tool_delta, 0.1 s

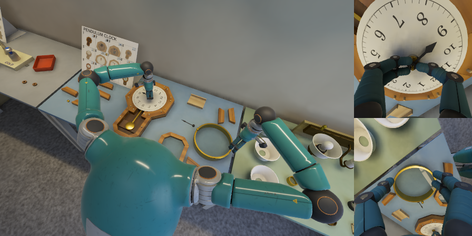R 355 709 352, -1 100 0, -81 0 -58, 80, tips 0 -49 145, 12 48 146, -12 48 146. L -124 852 757, 0 100 1, -20 -1 98, 8, tips 0 14 129, 12 -9 130, -12 -12 130. Base. Camera 907, 6 82 57, 100 -7 0

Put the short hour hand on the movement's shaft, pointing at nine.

R500500500500500500499t500500500i500500500m500500500 L500500502500500500497t500499499i500501500m500502499 B500500500
